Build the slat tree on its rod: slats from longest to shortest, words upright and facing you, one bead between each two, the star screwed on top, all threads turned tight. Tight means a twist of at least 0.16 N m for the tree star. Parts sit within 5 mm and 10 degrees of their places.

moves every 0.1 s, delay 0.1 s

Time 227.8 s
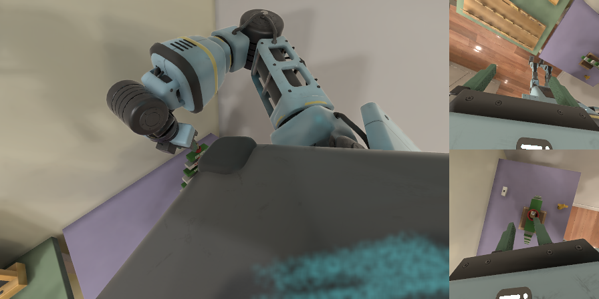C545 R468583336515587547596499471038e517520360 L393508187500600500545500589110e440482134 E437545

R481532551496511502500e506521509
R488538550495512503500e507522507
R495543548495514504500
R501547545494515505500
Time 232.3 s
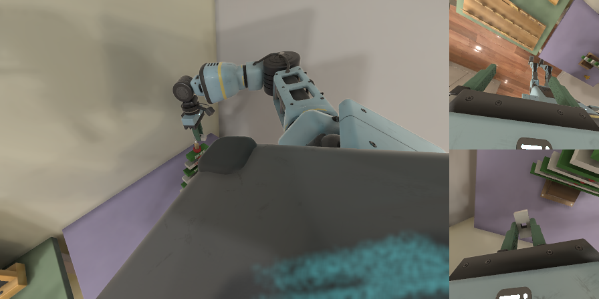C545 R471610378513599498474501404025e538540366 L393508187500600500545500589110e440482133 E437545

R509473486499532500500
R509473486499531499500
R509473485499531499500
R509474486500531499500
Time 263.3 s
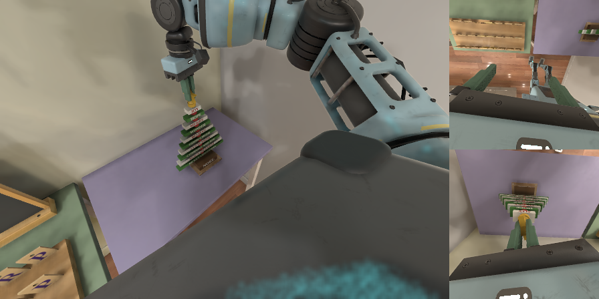C551 R470572362501600500442501419009e542522338 L386506245500600500583500555110e400480175 E467550

R500500500499552500500
R500500499499552500500
R500500499499552500500e500494498
R499500499499552500500
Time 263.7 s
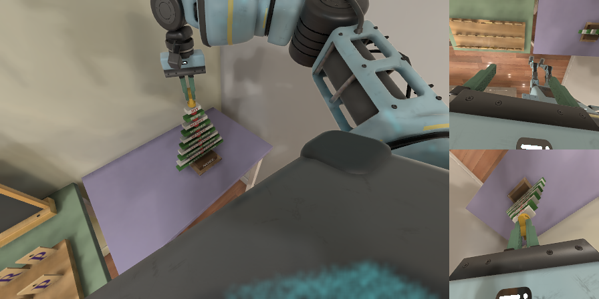C551 R470571362501600501401501484009e542520337 L386505245500600500583500555110e400480175 E467551

R499500500499552500500
R499500500499552500500e499495498
R500500500499552500500
R500500499499548500521e500492497
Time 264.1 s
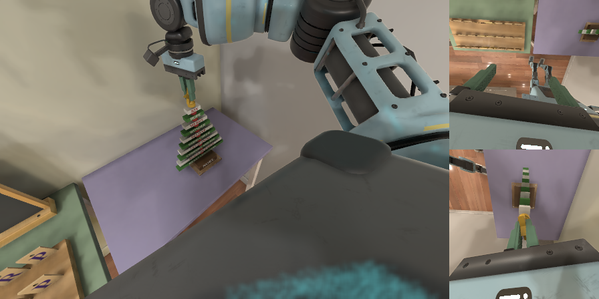C551 R470571363502600500419501558009e542517336 L386506245500600500583500555110e400480175 E467550

R499500499500530501500
R499500499500511500500
hold
R500500501499496500534
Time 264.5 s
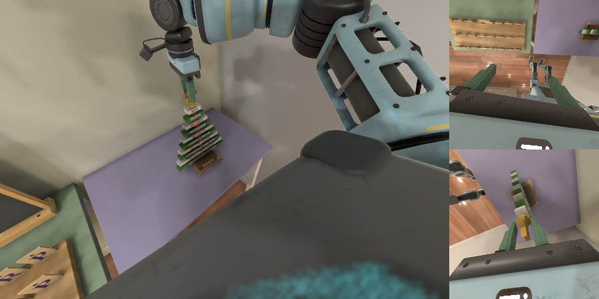C551 R469572362501600500445500584030e541515336 L386506245500600500583500555110e400480175 E467550

R501500501499478501500
R501500500500458501500
R500500500501449500500
R500500500500448500500e499503501
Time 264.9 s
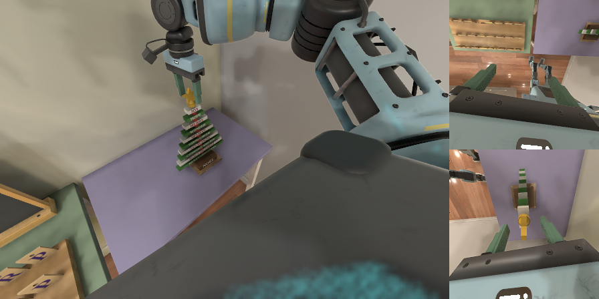C551 R470572362501600500416501554064e542517336 L386506245500600500583500555110e400480175 E467550

R500500500500449500500
R500499500500449500500
R500501500500448500500
R500500501500448501500e501505502
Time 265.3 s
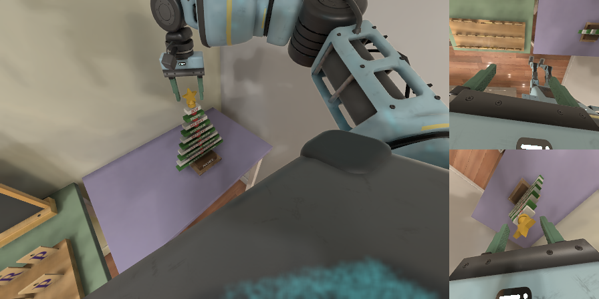C551 R469572363501600500402501479064e542520338 L385506245500600500583500555110e400480175 E467550

R500501500500448500500
R500499500500448500500
R500499500500448500500e500501500
R500501500500448500500
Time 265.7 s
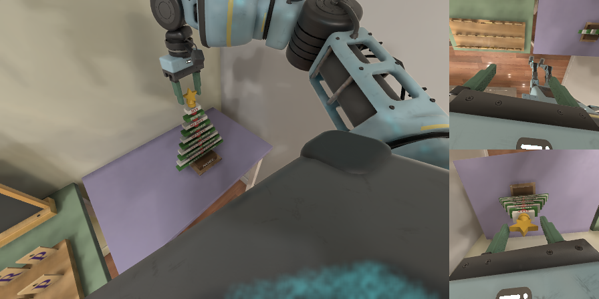C551 R470571363501600500446500416064e542522338 L386506245500600500583500555110e400480175 E467550

R500500499500448501500
R500500500500448501466
R500500501501448500500e500501500
R500500500501452500500
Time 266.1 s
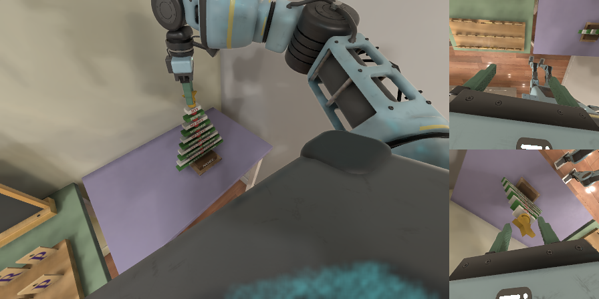C551 R470572362501600499521499402047e542524339 L386506245500600500583500555110e400480175 E467550

R500500499500470500500
R500501500500489500500
hold
R500500500500500500470
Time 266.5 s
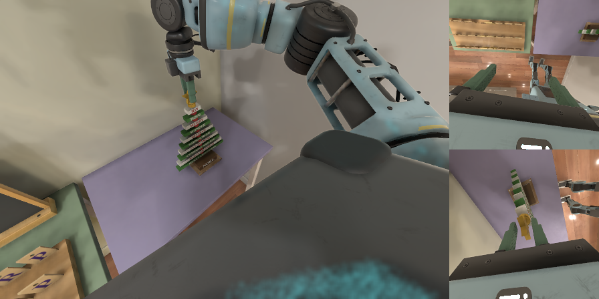C551 R470572363501600500555499417030e542525339 L386506245500600500583500555110e400480175 E467550

hold
R500500500
hold
hold
